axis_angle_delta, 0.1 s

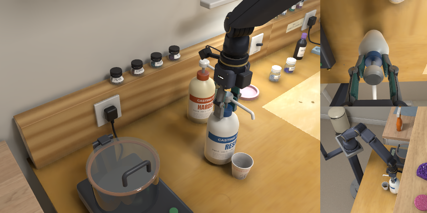R 557 140 182, 0 0 -100, 71 -71 0, 37. Camera -63 228 665, 78 10 -62, 12 -99 -1

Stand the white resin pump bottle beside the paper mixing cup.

position: -0.1 -0.1 -1.1; gripper: 5.6
